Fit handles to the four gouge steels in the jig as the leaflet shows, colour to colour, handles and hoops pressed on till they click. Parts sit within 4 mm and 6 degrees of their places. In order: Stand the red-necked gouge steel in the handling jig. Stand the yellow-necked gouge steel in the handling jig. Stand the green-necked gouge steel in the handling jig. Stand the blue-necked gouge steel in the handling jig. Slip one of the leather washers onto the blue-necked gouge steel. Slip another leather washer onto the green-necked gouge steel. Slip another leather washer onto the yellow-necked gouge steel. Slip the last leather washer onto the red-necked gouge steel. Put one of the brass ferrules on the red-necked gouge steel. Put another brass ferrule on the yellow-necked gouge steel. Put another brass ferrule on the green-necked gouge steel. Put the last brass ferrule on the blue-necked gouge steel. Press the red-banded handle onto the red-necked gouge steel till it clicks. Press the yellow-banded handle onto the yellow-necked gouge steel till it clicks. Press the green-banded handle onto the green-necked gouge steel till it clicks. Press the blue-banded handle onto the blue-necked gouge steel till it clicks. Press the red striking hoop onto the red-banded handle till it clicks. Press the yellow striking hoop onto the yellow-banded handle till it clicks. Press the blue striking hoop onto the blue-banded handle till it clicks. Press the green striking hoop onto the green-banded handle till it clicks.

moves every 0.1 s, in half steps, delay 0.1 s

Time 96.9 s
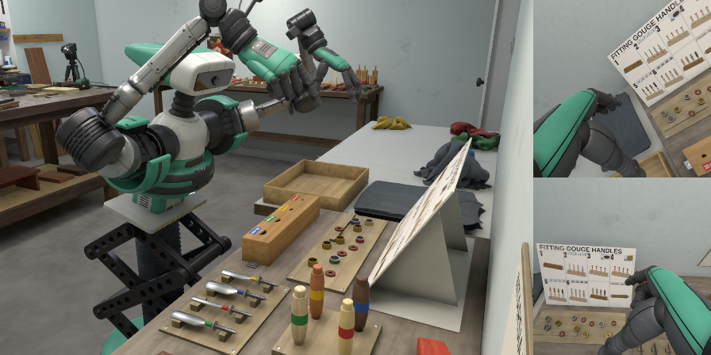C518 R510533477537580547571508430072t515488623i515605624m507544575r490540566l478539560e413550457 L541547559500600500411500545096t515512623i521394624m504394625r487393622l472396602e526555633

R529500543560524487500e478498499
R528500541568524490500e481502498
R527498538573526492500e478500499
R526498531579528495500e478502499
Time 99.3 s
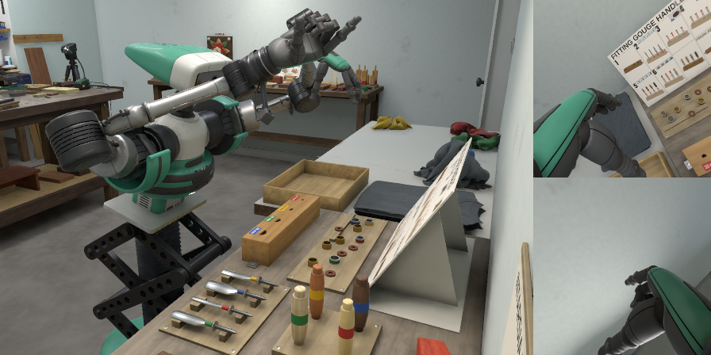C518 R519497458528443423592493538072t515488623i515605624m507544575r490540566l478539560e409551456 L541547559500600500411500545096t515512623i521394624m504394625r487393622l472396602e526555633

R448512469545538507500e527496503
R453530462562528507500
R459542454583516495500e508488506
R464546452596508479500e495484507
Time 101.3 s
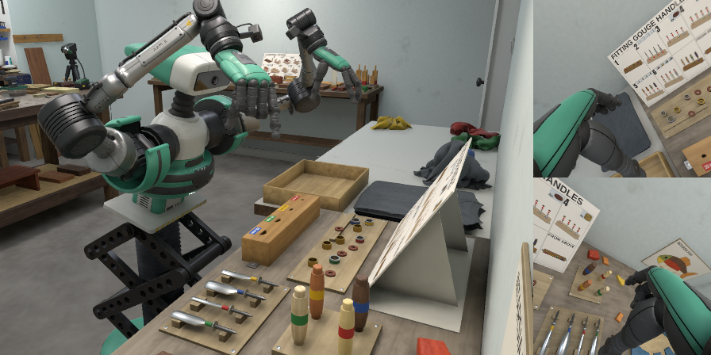C518 R488543451495600495572500431072t515488623i515605624m507544575r490540566l478539560e405544459 L541547559500600500411500545096t515512623i521394624m504394625r487393622l472396602e526555633

R496502505506504501500
hold
hold
hold
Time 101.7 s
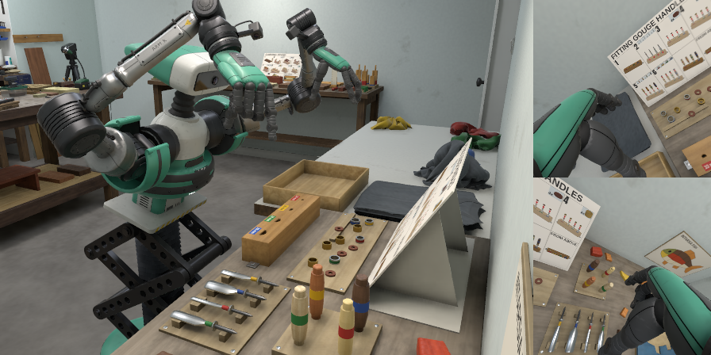C518 R488543452494600498571502430072t515488623i515605624m507544575r490540566l478539560e404544459 L541547559500600500411500545096t515512623i521394624m504394625r487393622l472396602e526555633

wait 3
R497510497500502500500t500505502i500489502 L499510522498508499500t500495501i500505501m500505500r500505500l500503502e497508531
R493522491500504500500t500510502i500484502 L499522543496520498500t500490501i500510501m500511500r500511500l500508504e495524566
R489542486498514504500t500511501i500485501 L502542562491540496500t500489501i500512501m500512500r500512500l500509505
R486558481498526506500t500512500i500489500 L501558568485560495500t500487500i500512500m500512500r500512500l501508504
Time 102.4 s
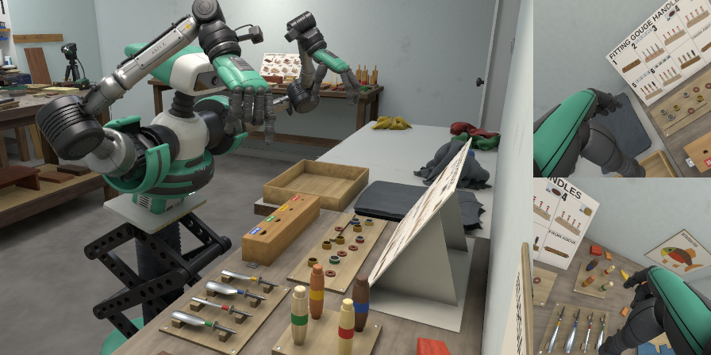C518 R487547450494600498569502428058t515495625i515592626m507544575r490540566l478539560e403547458 L541550564501600498416502554087t515504624i521403626m504402625r488401622l472401605e525561645

R487572479498536506500t500510500i500489500 L501570572483570495500t500488500i500511500m500512500r500512500l501507503
R488578477497542507500t500510500i500489500 L502572571483574495500t500488500i500511500m500512500r500512500l500509502
R486580477498546510500t500511500i500489500 L501572568483574495500t500487500i500511500m500512500r500512500l500512501
R486580477498546510500t500510500i500488500e504510495 L499572567483574495500t500489500i500511500m500512500r500512500l500512500
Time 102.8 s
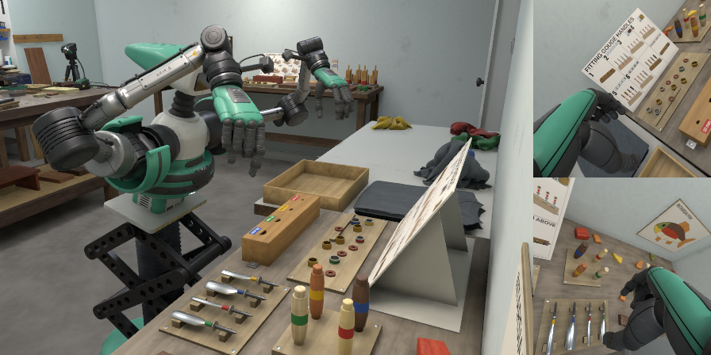C518 R484562445488599498547504412038t515508625i515578626m507544575r490540566l478539560e402552456 L541565579501599485454514588057t515489624i521417626m504417625r488417622l473413609e512577672

R488580477497544507500t500509500i500488500e506508496 L502572566481572494500t500490500i500505500m500505500r500505500l500511500
R487580479497544507500t500509500i500494500 L505572563481572494500t500498500i500506500m500505500r500505500l500505500
R487582479496546509500t500510500i500495500 L506574561481570494500t500498500m500503500r500503500l500503500
R488582477496546509500i500498500 L507574555483566495500t500497499i500503499m500502499
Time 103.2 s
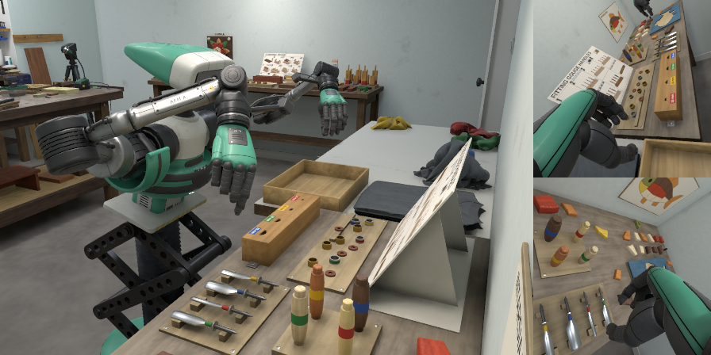C518 R481580441483598502515505401020t515520625i515566626m507544575r490540566l478539560e404554455 L541581592495596474505526596038t515480625i521427626m504426625r488426622l473425609e497575685

R490580478496544509500t500508498i501489497m500500498r500500499l501500499 L505568544488550497500t501486497i500507498m500504499
R488580477498544510500t500502500i500499500m499500500r500500499e525508498 L502556531494530499500t500498500i500502500m500501500
R487580479499546508500t500504499i500498499e527508499 L501532518497514501500t500493499i500504500m500503500
R487578479497544507500t501512497i502491497m500500498r500500498l500501498e529512498 L499510506t499506502i500496501m500499501
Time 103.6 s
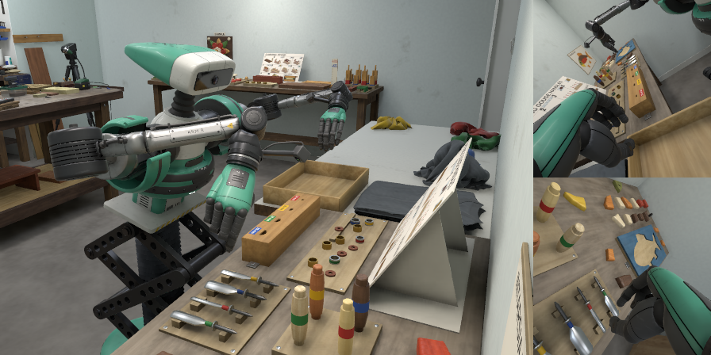C518 R479597436477597507481503402010t515528624i516561625m506544574r490540566l479539559e410557454 L541594600488594469535533588027t516473623i521432625m504429625r488428622l473426609e496575685

R488574482497536507500t500501500i500501500m500499500r500500501l500500501e527510499
R491564485498528506500i499506502r500500501l500500501 Lt500506501
R493550491498518504500m500500501 Li500499500
R496536494499508502500
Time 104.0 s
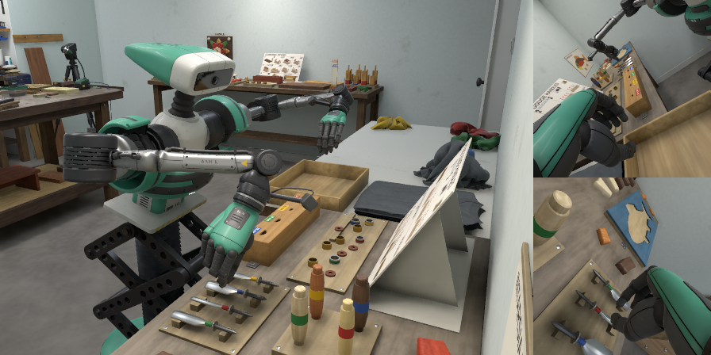C518 R476612433475596512457500410007t515530624i516562625m506543574r490540566l479539560e414560454 L541594600487594469535534587033t515477625i521429625m504429626r488428622l473426609e496575685

R499518497
R498504499
hold
hold
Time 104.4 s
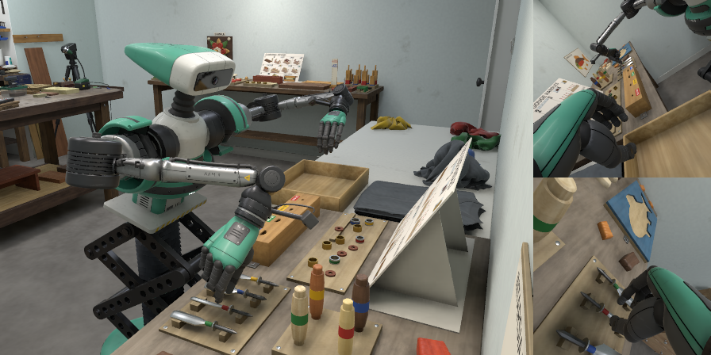C518 R476616432475596512455499411010t515529624i515563626m506544574r490540566l479539560e414561454 L541594600487594469535534587034t515478625i521429625m504429626r488428622l473426609e496575685

hold
hold
R502518501
R502536501501500498500
R500538500
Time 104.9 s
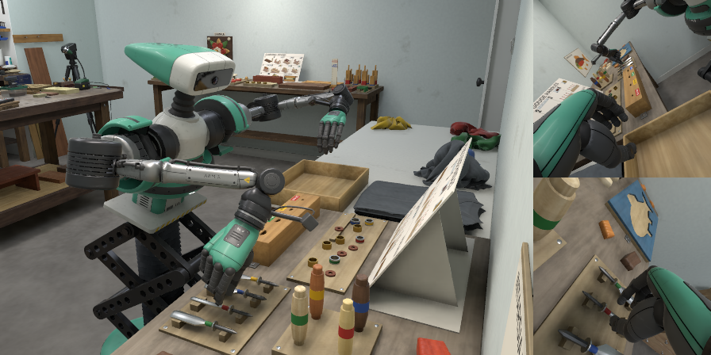C518 R476620432476596512455500411010t515529624i515563626m506544574r490540566l479539560e415562453 L541594600487594469535534587034t515478625i521429625m504429626r488428622l473426609e496575685

R500528500
R499516502
hold
hold
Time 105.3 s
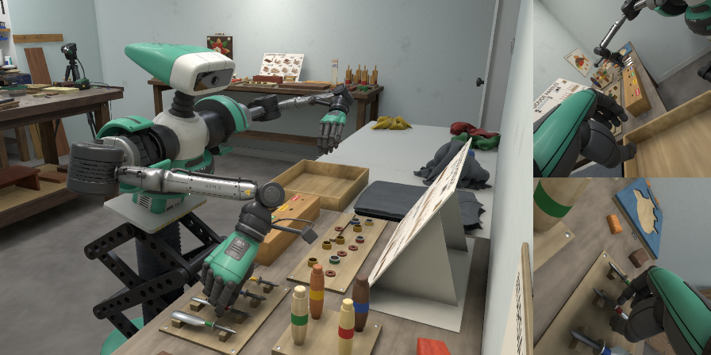C518 R476624432476596512455500411010t515529624i515563626m506544574r490540566l479539560e415563453 L541594600487594469535534587034t515478625i521429625m504429626r488428622l473426609e496575685

hold
R498498499t500505500i501494500
hold
Ri501493500
Rt499504500i500494500
Ri500494499
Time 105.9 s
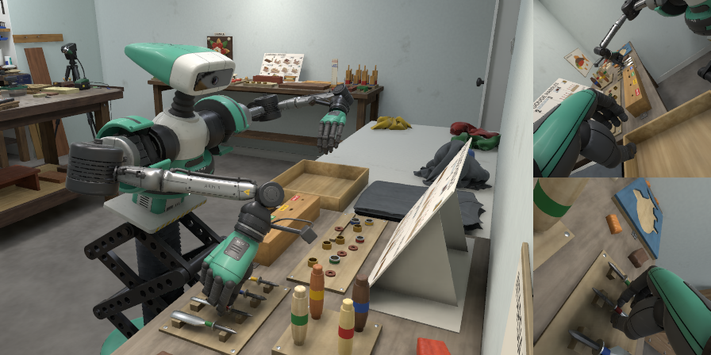C518 R476624432476596512455500411002t515534624i516557626m506544574r490540566l479539560e415563453 L541594600487594469535534587034t515478625i521429625m504429626r488428622l473426609e496575685

Rt500504500i501494499
Rt501502499
Rt501503499m500500498r500500498l500500498
Rm500500497
